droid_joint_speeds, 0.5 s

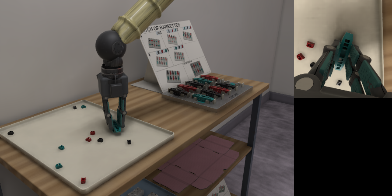R joints 115 24 46 107 -74 -53 -75, 694 -61 37, 0 0 -100, -59 -81 0, 23. Torso joints 597. Base. Camera 157 535 411, 53 -77 -35, -82 -57 -1

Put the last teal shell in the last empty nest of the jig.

[0.12, 0.08, 0.00, 0.07, 0.05, -0.07, 0.13, 1.00, 0.004, 0.000, 0.000, 0.000]
